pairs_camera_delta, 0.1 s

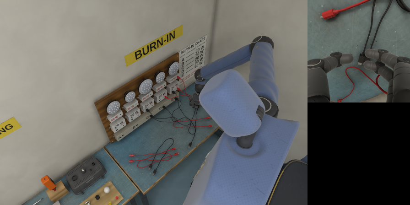R 374 30 1819, 15 57 81, -98 -3 21, 24, tips 0 -24 159, 15 23 160, -15 23 160. Base. Camera 1424, -8 -68 -73

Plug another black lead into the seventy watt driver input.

position x=+0 y=+23 z=+0 rotation rx=-6.1 ry=-2.6 rz=+1.9 index index_x=+0 index_y=+0 index_z=+0 middle middle_x=+0 middle_y=+1 middle_z=+0 | base forward=+0 left=+0 turn_left=+0.0
